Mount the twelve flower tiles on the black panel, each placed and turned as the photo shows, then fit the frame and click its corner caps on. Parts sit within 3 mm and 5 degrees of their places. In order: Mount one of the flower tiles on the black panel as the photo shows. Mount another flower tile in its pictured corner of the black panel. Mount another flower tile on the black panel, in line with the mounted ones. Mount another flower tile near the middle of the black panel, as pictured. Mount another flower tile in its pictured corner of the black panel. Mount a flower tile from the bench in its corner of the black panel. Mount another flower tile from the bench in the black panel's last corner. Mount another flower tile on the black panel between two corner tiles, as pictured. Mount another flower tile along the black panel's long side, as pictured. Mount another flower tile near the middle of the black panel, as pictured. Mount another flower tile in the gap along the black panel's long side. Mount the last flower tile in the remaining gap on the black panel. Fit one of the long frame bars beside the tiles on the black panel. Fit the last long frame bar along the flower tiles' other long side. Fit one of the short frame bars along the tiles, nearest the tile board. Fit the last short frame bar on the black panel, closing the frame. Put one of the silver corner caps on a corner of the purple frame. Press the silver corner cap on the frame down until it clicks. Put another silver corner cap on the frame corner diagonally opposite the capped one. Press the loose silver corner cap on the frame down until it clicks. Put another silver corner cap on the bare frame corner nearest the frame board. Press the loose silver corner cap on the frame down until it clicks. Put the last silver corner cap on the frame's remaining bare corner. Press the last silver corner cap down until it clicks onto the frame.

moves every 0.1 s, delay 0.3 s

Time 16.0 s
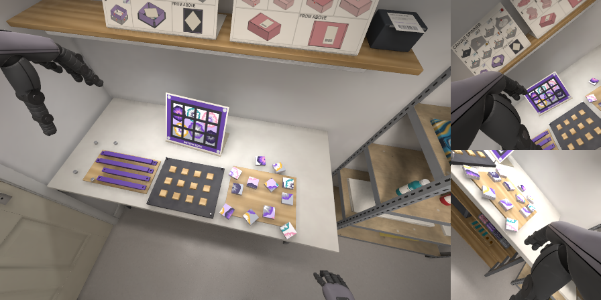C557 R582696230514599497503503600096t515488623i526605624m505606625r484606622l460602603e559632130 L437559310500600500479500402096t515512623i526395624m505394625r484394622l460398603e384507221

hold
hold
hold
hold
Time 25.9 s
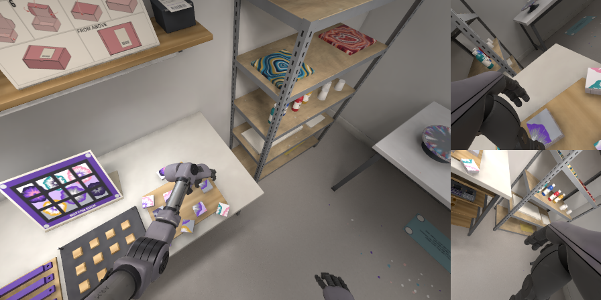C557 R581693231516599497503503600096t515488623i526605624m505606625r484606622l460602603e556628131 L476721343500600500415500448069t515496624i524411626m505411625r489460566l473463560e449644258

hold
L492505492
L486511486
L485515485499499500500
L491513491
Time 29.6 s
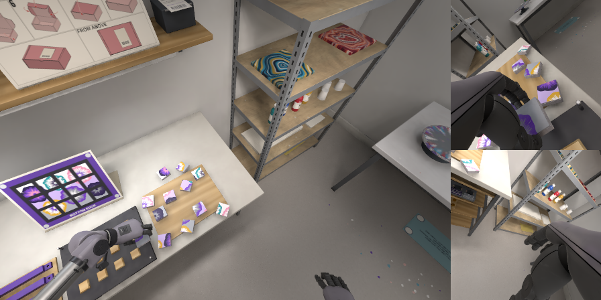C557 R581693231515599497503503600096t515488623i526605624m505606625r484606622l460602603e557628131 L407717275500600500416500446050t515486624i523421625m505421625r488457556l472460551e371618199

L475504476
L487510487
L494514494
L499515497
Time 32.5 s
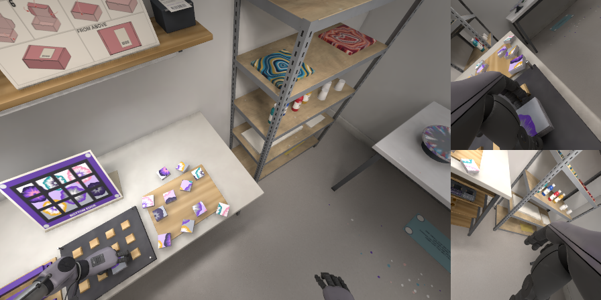C557 R581693231516599497503503600096t515488623i526605624m505606625r484606622l460602603e556628131 L389729256500600501416500446057t515489625i524417625m505417625r488457556l472460551e369615198

L500481502t500502500i500498500m500497500r500501505l500501506
L502474504r500501505l500501505
L508476512r500501504
L516482524i500499500r500501503
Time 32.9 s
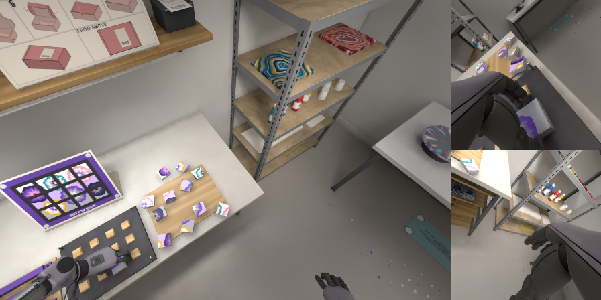C557 R581693231516599497503503600096t515488623i526605624m505606625r484606622l460602603e557628131 L389726256499600501416500446060t515491625i524416625m505416625r488458560l473462555e366610199

L524491537r500501502l500500501
L531497548500501500500
L535500553
L536500555500500500500
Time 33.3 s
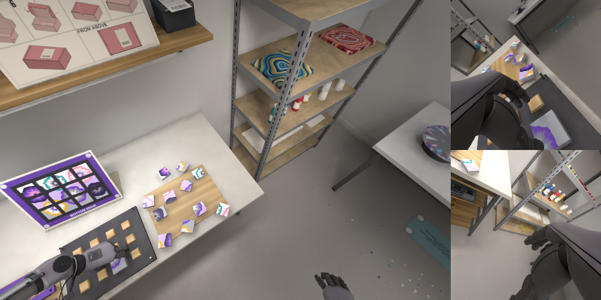C557 R581693231516599497503503600096t515488623i526605624m505606625r484606622l460602603e556628131 L393718263500600501416500446064t515493625i524414625m505414625r489459565l473462559e364608202

L535500556500500500500
L535500556
L533500551500501500500
L528500542
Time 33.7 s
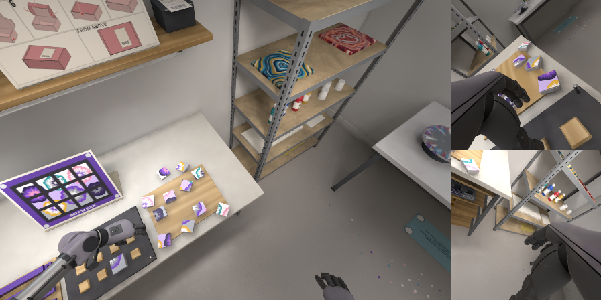C557 R581693231516599497503503600096t515488623i526605624m505606625r484606622l460602603e556628131 L408717286500600501415500447064t515493625i524414625m505413625r489460566l473462559e380631207

L518502529
L510507516500500500500
L504510506
L501510501
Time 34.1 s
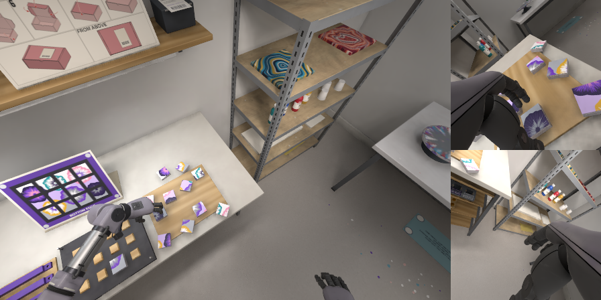C557 R581693231516599497503503600096t515488623i526605624m505606625r484606622l460602603e556628131 L420717306500600500415500448064t515493625i524414625m505413625r489460566l473462559e397644220

L500507500
hold
hold
hold
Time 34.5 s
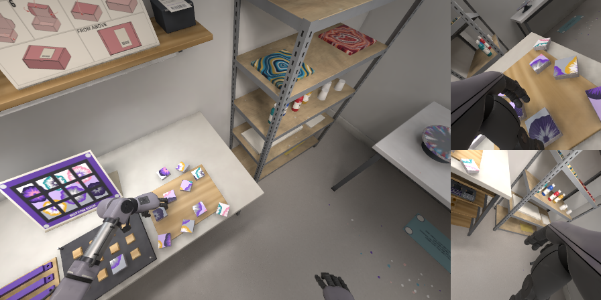C557 R581693231516599497503503600096t515488623i526605624m505606625r484606622l460602603e556628131 L422721308500600500415500448064t515493625i524414625m505413625r489460566l473462559e400645223

L500511500500498500500
L499520501500497500500
L500522500
L500517500t500499500i500502500m500502500
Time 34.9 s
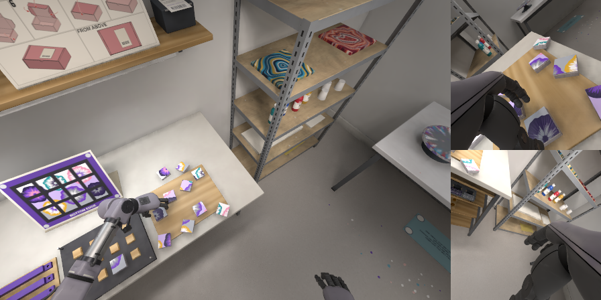C557 R581693231516599497503503600096t515488623i526605624m505606625r484606622l460602603e556628131 L422723309500600500415500447064t515493625i524414625m505413625r489460566l473462559e401646223

L500513500t500495500i500505500m500505500
L500509500t500492500
Lt500496500i500505500m500505500
Lt500496500i500505500m500505500
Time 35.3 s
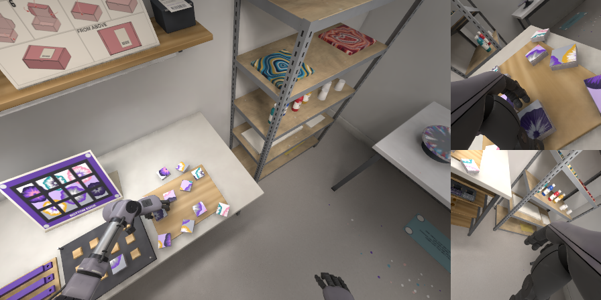C557 R581693231516599497503503600096t515488623i526605624m505606625r484606622l460602603e556628131 L422731309500600500416500446061t515492625i524416625m505415625r489460566l473462559e405647226

L500500500t500501500i500501500m500501500
Lt501487499i500505500m500505499r500500499l500500499
Lt502473495i499510499m500510497r500500497l500500497
Lt503465492i499516498m500515496
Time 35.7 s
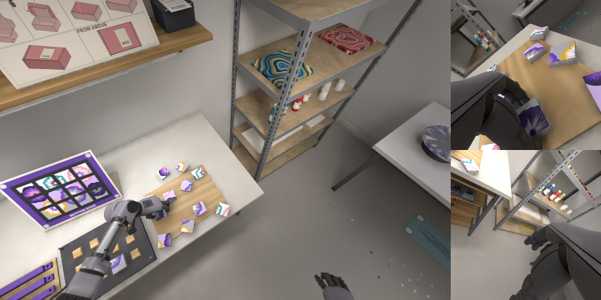C557 R581693231516599497503503600096t515488623i526605624m505606625r484606622l460602603e556628131 L422732309500600500416500446053t515488625i523420625m505420625r489460566l473462559e406648226

L500499500t502471493i499514497m500514496r500500497
L500493500t502473494i499516498m500515497r500500497l500500498
L500485500t502476495i499514498m500514497l500500498
L499475498500502500500t502479496i499512499m500512498r500500497l500500498
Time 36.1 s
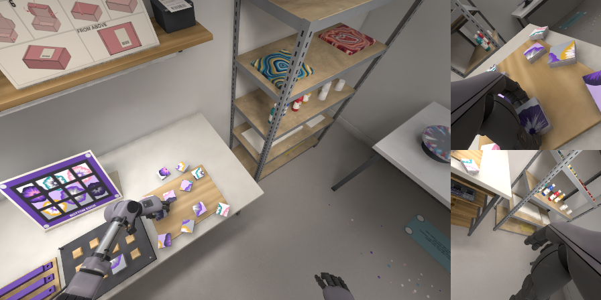C557 R581693231516599497503503600096t515488623i526605624m505606625r484606622l460602603e556628131 L422732309500600500416500446049t515484624i523420625m505420625r489460563l473462557e406648226

L497470493500507500500t502482497i499510499m500510498r500500497l500500498
L493473484500517500500t502484497i499509499m500509498l500499498
L488481475499527500500t502486498i499508499m500508498r500499497l500499498
L484490465499537500500t501487498l500499498
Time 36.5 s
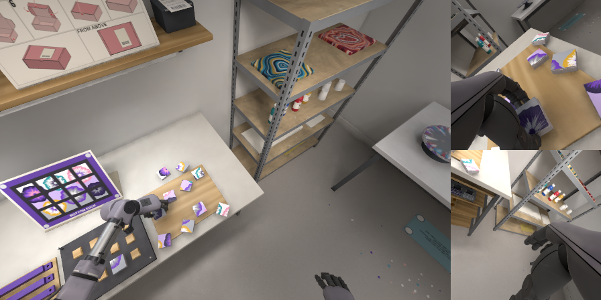C557 R581693231516599497503503600096t515488623i526605624m505606625r484606622l460602603e557628131 L422722307500600500414500450049t514485624i523421626m505420625r489460559l473462554e400645222

L482497459499543500500t501486498
L480501454499547499500t501484498r500499499l500499499
L480501455499547499500t501483498r500498499l500499499
L480500455499548499500i499508499
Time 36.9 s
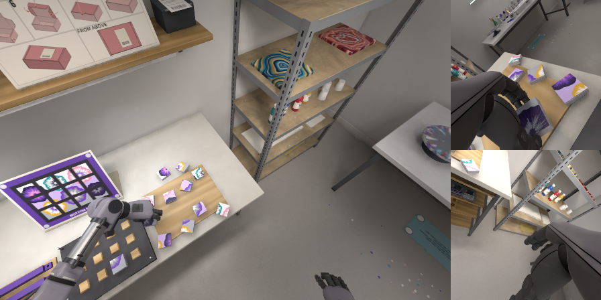C557 R581693231516599497503503600096t515488623i526605624m505606625r484606622l460602603e557628131 L416717294499600500400499497050t515486624i523421625m505421625r488459557l473461552e390639221

L481501456499547500500l500499499
L483503462499541500500
L486505469499533500500
L491510480499521500500
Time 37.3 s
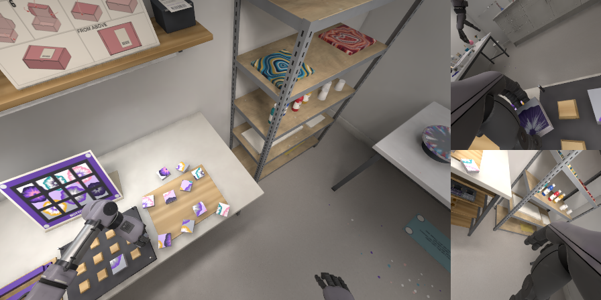C557 R581693231516599497503503600096t515488623i526605624m505606625r484606622l460602603e557628131 L407717275500600501420500560050t515486624i523421625m505421625r488457556l472460551e389639219

L496516489499511500500
L499516496
L500513499
L500507500500500501500
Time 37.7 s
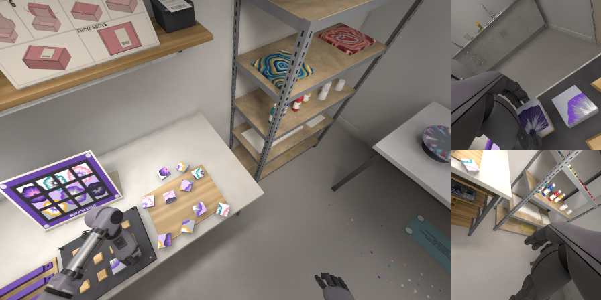C557 R581693231516599497503503600096t515488623i526605624m505606625r484606622l460602603e556628131 L403721266501600500445500583050t515486624i523421625m505421625r488457556l472460550e393642216

hold
L500500500
hold
hold
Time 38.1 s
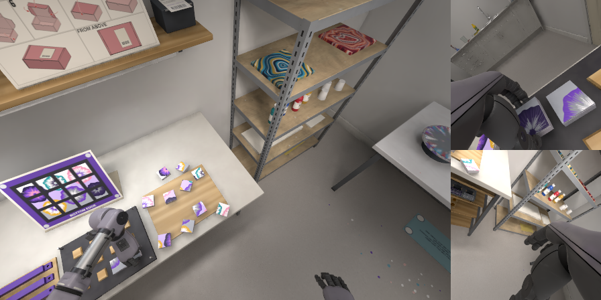C557 R581693231516599497503503600096t515488623i526605624m505606625r484606622l460602603e556628131 L403724266500600500445500584050t515486624i523421625m505421625r488457556l472460550e396643216

L500502500
L500503500
L501505500
L501505500
L501506500
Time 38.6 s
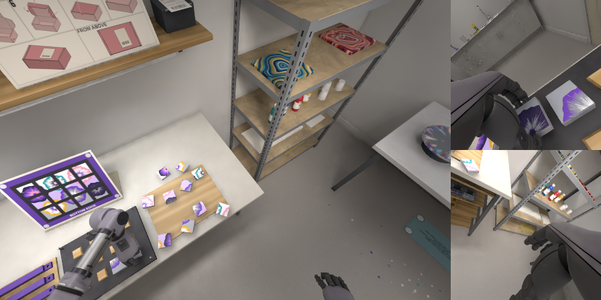C557 R581693231516599497503503600096t515488623i526605624m505606625r484606622l460602603e556628131 L403725266500600500445500584050t515486624i523421625m505421625r488457556l472460550e397644216

L500506500
L500506500
L499505500
L499504500t501492499i500504499m500504499
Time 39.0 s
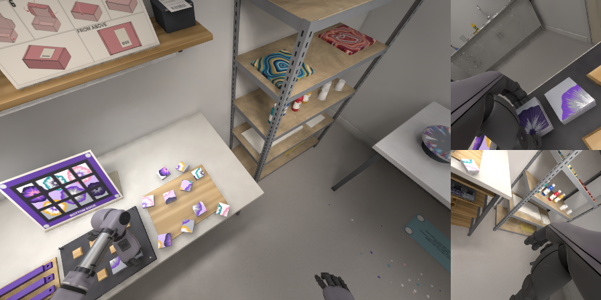C557 R581693231516599497503503600096t515488623i526605624m505606625r484606622l460602603e556628131 L403728266500600500445500584050t515486624i523421625m505421625r488457556l472460550e399645217

L500503500t500501500i500499500m500500501
Lm500499500
Li500499500
Lt500501500i500499500m500499499
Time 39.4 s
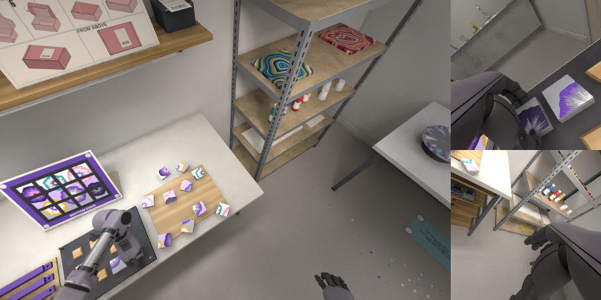C557 R581693231516599497503503600096t515488623i526605624m505606625r484606622l460602603e556628131 L403730266500600500445500584051t515487624i523420625m505420625r488457556l472460550e400645218

Li500498500m500498500
Lt500504500i500497500m500496500
L500496500t500503500m500497500
L500489500t500501500i500499500m500499500r500502504l500502503
L502480502500499500500t500502500i500497500m500498500r500503506l500501504
L506473504499497500500m500498500r500503507l500501505
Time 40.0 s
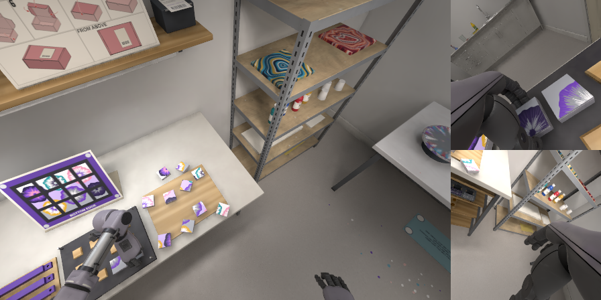C557 R581693231516599497503503600096t515488623i526605624m505606625r484606622l460602603e556628131 L403730266500600500445500584058t515490624i524417625m505417625r488457556l472460550e399645218

L517476509499492500500r500501506l500501505
L530483516500486500500r500500504l500501504
L543491522500480499500m500499500r500500503l500501504
L550497526500476499500
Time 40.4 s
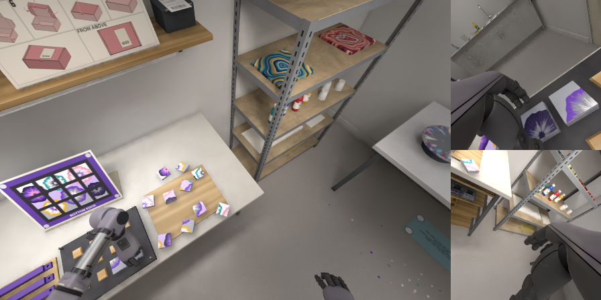C557 R581693231516599497503503600096t515488623i526605624m505606625r484606622l460602603e557628131 L405721267499600500443500582063t514492624i524414625m505414625r489460562l473461555e395642216

L555500529500474500500r500500501
L556500529500474500500
L556500529501474500500
L553500527501474500500
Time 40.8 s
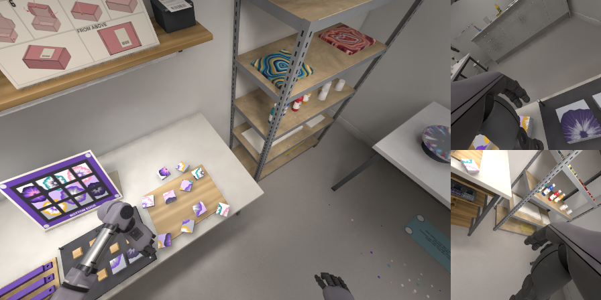C557 R581693231516599497503503600096t515488623i526605624m505606625r484606622l460602603e556628131 L423717276500600499421500561064t514492624i524414625m505413625r489460566l473462559e404647219

L549500525501476500500
L543500522501480500500
L529503515500486500500
L515508508500492500500
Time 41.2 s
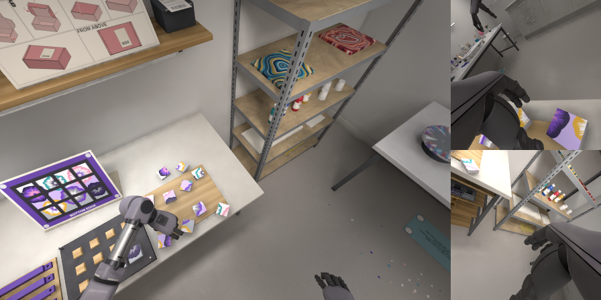C557 R581693231516599497503503600096t515488623i526605624m505606625r484606622l460602603e556628131 L447717288500600499404500527064t514492624i524414625m505413625r489460566l473462560e421653221

L505511503
L501510500
L500506500
hold
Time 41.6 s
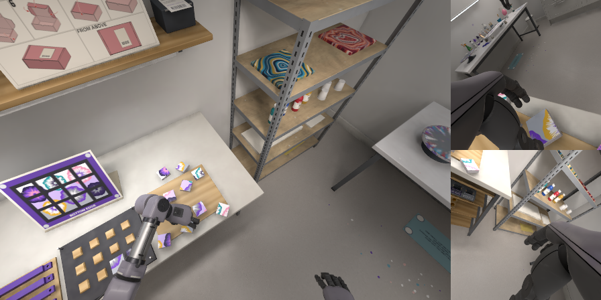C557 R581693231516599497503503600096t515488623i526605624m505606625r484606622l460602603e556628131 L457720294499600499400500510064t514492624i524414625m505413625r489460566l473462560e429654222

L500501500
hold
hold
L500506500
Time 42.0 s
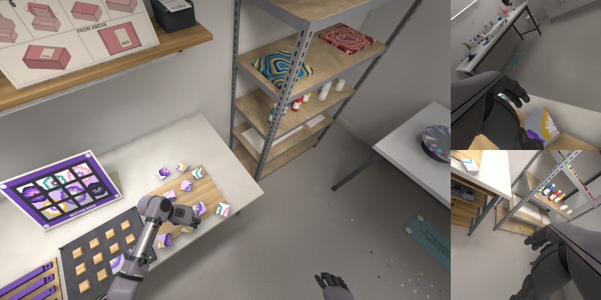C557 R581693231516599497503503600096t515488623i526605624m505606625r484606622l460602603e556628131 L457722294500600499401500510064t514492624i524414625m505413625r489460566l473462560e429654223

L500516500
L500521500
L500519500
L500515500t501496500i500504500m500504500
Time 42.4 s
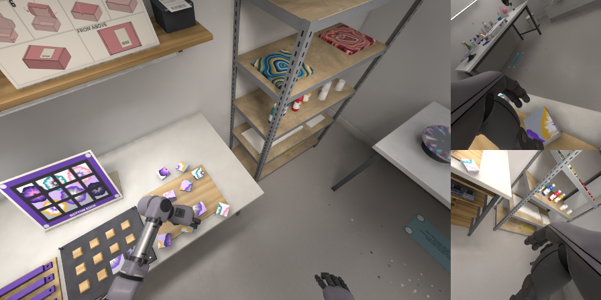C557 R581693231516599497503503600096t515488623i526605624m505606625r484606622l460602603e556628131 L457724294500600499401500510064t514492624i524414625m505413625r489460566l473462560e430654223

L500510500t501495500i500505500m500505500
L500505500i500505500m500505500
Lt500496500i500505500m500505500
Lt500496500i500505500m500505500
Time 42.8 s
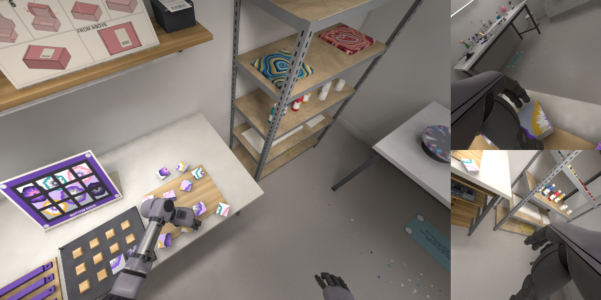C557 R581693231516599497503503600096t515488623i526605624m505606625r484606622l460602603e556628131 L457731294500600499401500510060t515491624i524416625m505415625r489460566l473462560e431654226

L500500500t500501500
Lt501487499i500505500m500505499r500500499l500500499
Lt502473495i499511498m500510497r500500497l500500497
Lt502466492i499513497m500512496
L500496500t502471494i499513498m500512497r500500497
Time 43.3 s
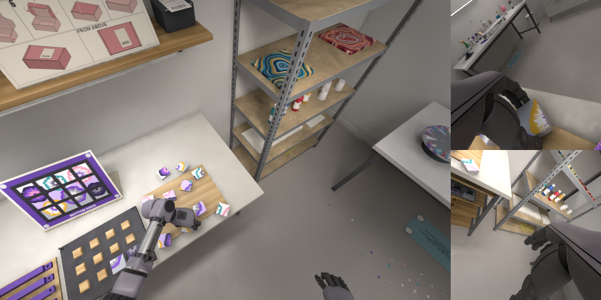C557 R581693231516599497503503600096t515488623i526605624m505606625r484606622l460602603e556628131 L457732294500600500401500510052t515489624i523422625m505421625r489460566l473462560e431654226

L500488500t502473494i499515498m500514497r500500497l500500498
L498479499500501500500t503476495i499514498m500513497l500500498
L495471497t502479497i499512499m500511498r500500497l500500498
L484471491500505500500t502482497i499510499m500510498r500499497l500500498
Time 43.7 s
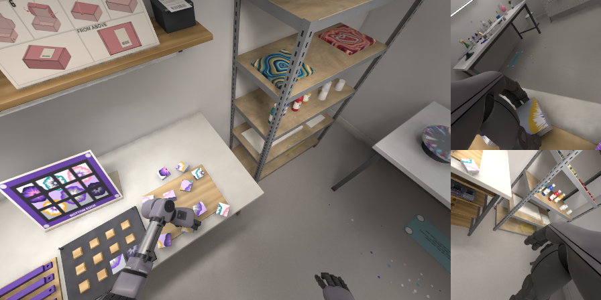C557 R581693231516599497503503600096t515488623i526605624m505606625r484606622l460602603e556628131 L457730294500600500401500510049t514485624i523421625m505421625r489460562l473462557e431654225

L470478483500509500500t502484498i499509499m500509499l500499498
L456487475500513499500t502485498i499508499m500508499r500499497l500499498
L445495468499517499500t502486498m500507499r500499498l500499498
L440499466499519500500t501486498l500499498
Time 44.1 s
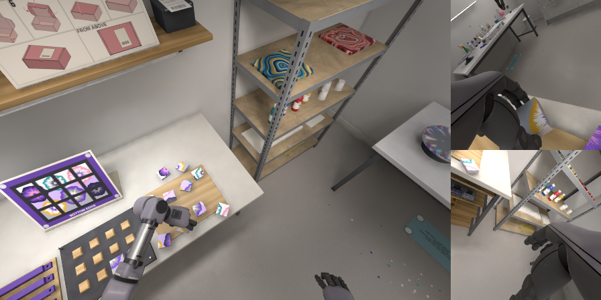C557 R581693231516599497503503600096t515488623i526605624m505606625r484606622l460602603e557628131 L451719290499600500401499517050t515486624i523421625m505421625r488459559l473462554e422653220

L439501466500519500500r500499499
L441501466500518500500t501485498r500499499l500499499
L439500465499518500500
L439500465499518500500
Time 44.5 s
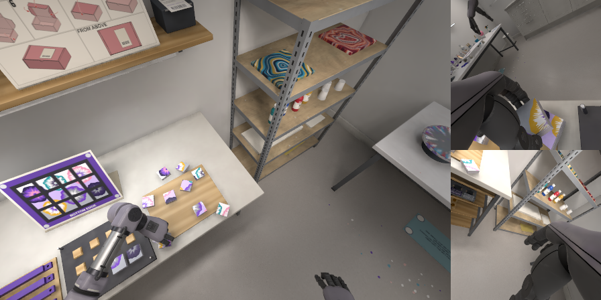C557 R581693231516599497503503600096t515488623i526605624m505606625r484606622l460602603e557628131 L427717276500600500409500542050t515486624i523421625m505421625r488458556l472460551e399645214

L440500466500518500500
L440500466500519500500
L441500466499519501500
L447502470499517501500
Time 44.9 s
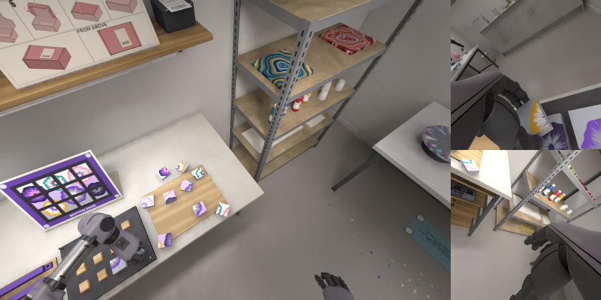C557 R581693231516599497503503600096t515488623i526605624m505606625r484606622l460602603e557628131 L401717262500600500423500564050t515486624i523421625m505421625r488458556l472460551e380631210

L454503473500514500500
L469507482500509500500
L482514490500505501500
L494517496500503501500
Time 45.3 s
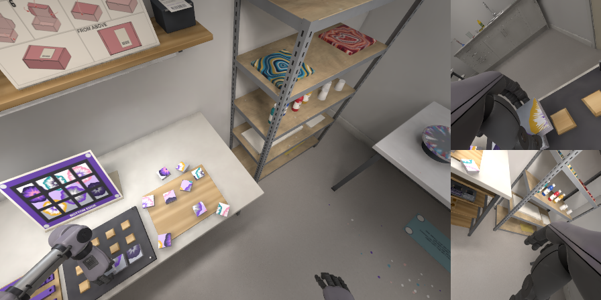C557 R581693231516599497503503600096t515488623i526605624m505606625r484606622l460602603e557628131 L379718249500600500441500581050t515486624i523421625m505421625r488458556l472460551e371620208

L499514499500501500500
L500509500
hold
hold
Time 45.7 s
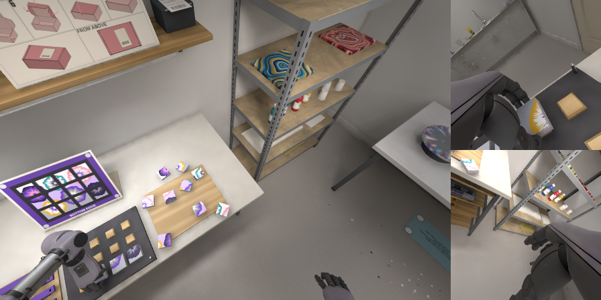C557 R581693231516599497503503600096t515488623i526605624m505606625r484606622l460602603e556628131 L374724246500600500446500584050t515486624i523421625m505421625r488458556l472460551e375625208

hold
L500501501
L500503501
L500504501501501499500
L500505501
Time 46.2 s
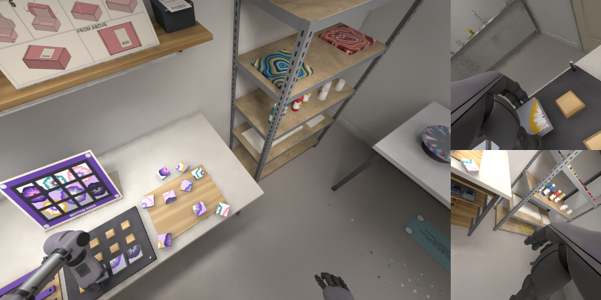C557 R581693231516599497503503600096t515488623i526605624m505606625r484606622l460602603e556628131 L374725246500600500446500584050t515486624i523421625m505421625r488458556l472460551e376626208

L499506500500500500500t501484498m500508498
L500506500
L500505500
L500506500
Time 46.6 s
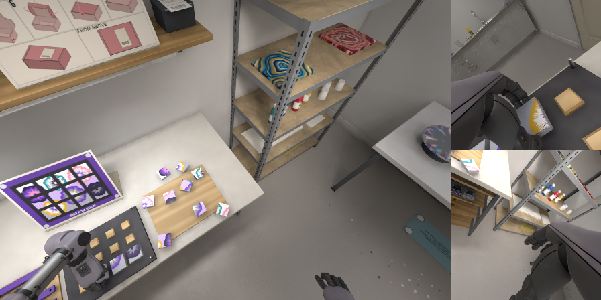C557 R581693231516599497503503600096t515488623i526605624m505606625r484606622l460602603e556628131 L374727247501600501446500584050t515486624i523421625m505421625r488458556l472460551e377628209

L500505500t500492499i500504499m500504499
L500503500t501500500i500500501m500500501
L500501500t500501500i500499500m500499500
hold
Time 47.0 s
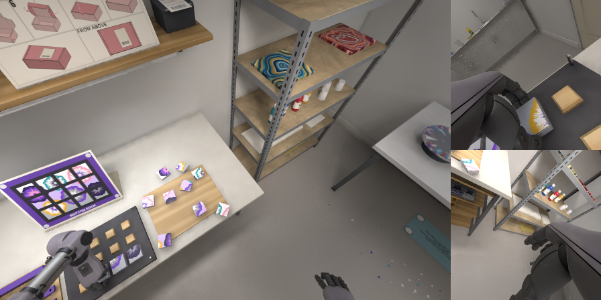C557 R581693231516599497503503600096t515488623i526605624m505606625r484606622l460602603e556628131 L374729246501600501446500584050t515486624i523421625m505421625r488458556l472460551e380630210

Lt500501500i500499500m500499500
Lm500499500
Lt500504500i500496500m500496500
Lt500503500
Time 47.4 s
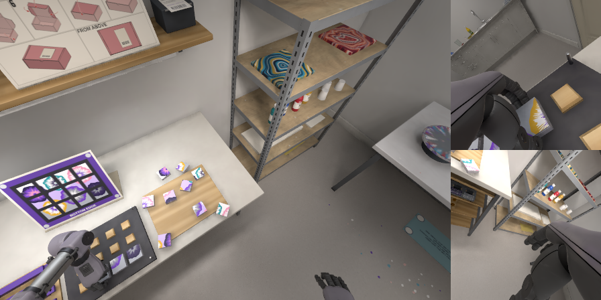C557 R581693231516599497503503600096t515488623i526605624m505606625r484606622l460602603e556628131 L374730246501600501446500584054t515489624i524419626m505419626r488458556l472460551e380631210

L500496500i500498500r500501502l500501502
L500489500t499500500r500501505l500501504
L501480503500498500500t500502500i500498500m500498500r500501506l500501504
L504473507500495500500m500498500r500501506l500501505
L512474517500488500500r500501505l500501504
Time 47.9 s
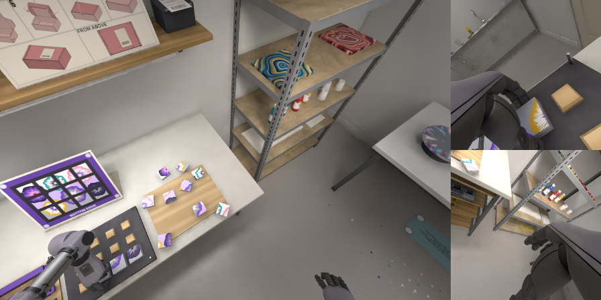C557 R581693231516599497503503600096t515488623i526605624m505606625r484606622l460602603e557628131 L374729246501600501446500584060t515491624i524416626m505416626r488458557l472460552e378629209

L523483529500480500500r500501504l500501504
L533491542500471499500i500499500
L538497549500466499500
L540500552500463500500
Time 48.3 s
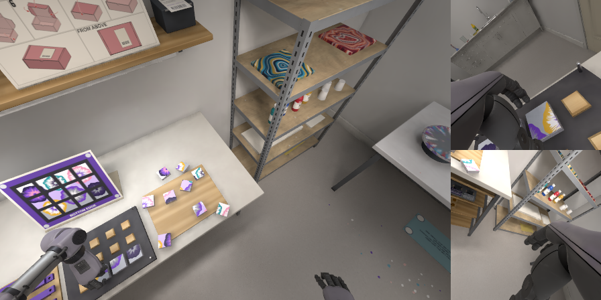C557 R581693231516599497503503600096t515488623i526605624m505606625r484606622l460602603e557628131 L378719251500600501436499577064t515493624i524414626m505414626r489460564l473462558e371621211

L541501553500462500500
L541500553501462499500
L541500553501462499500
L542500553501462500500
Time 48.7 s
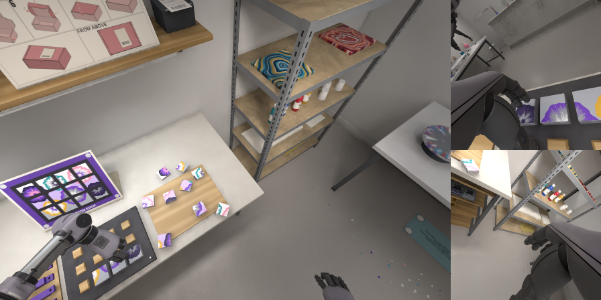C557 R581693231516599497503503600096t515488623i526605624m505606625r484606622l460602603e556628131 L394717272499600500407499536064t515493624i524414626m505414626r489460566l473462559e377628217

L542500554501462500500
L543500555501461500500
L541501553501462500500
L542501554501461500500
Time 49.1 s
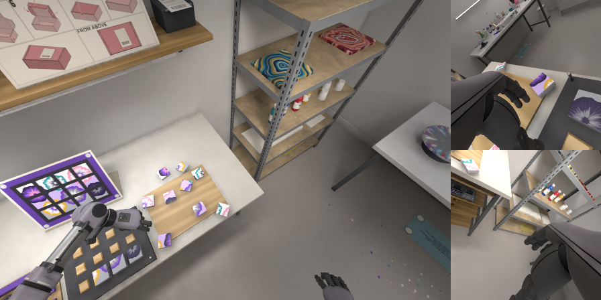C557 R581693231516599497503503600096t515488623i526605624m505606625r484606622l460602603e556628131 L411717295500600500402500481064t515493624i524413626m505414626r489460566l473462559e388638220

L542501554501462501500
L542500555501461501500
L542500554501461501500
L538500547501466501500
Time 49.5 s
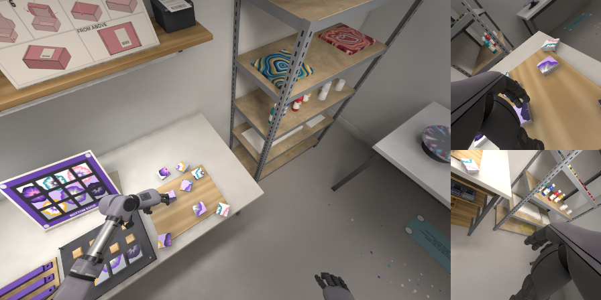C557 R581693231516599497503503600096t515488623i526605624m505606625r484606622l460602603e556628131 L428717317501600499427500432064t515493624i524413626m505414626r489460566l473462559e411650226

L534500541501471501500
L522503528501481502500
L512508515500490502500
L505511505500496501500
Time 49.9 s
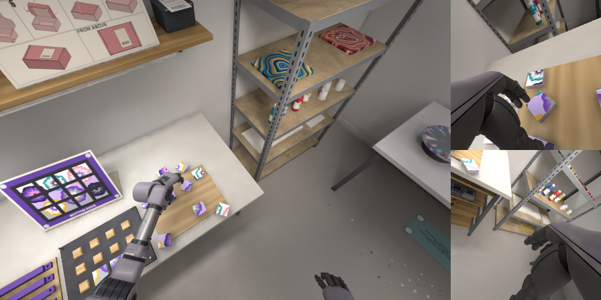C557 R581693231516599497503503600096t515488623i526605624m505606625r484606622l460602603e556628131 L445717339502600500471500404064t515493624i524413626m505414626r489460566l473462559e437652239

L502510501
L501507499
hold
hold
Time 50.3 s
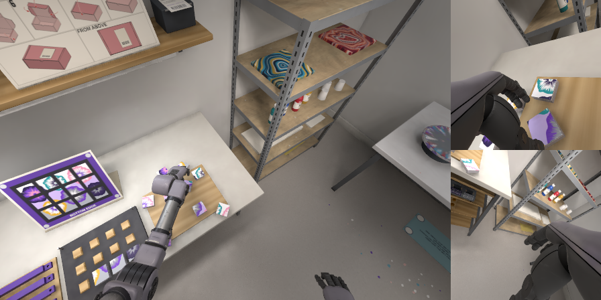C557 R581693231516599497503503600096t515488623i526605624m505606625r484606622l460602603e556628131 L450720345500600500485500401064t515493624i524413626m505414626r489460566l473462559e443651243

L499502500
L499510499
L500519498
L500521498
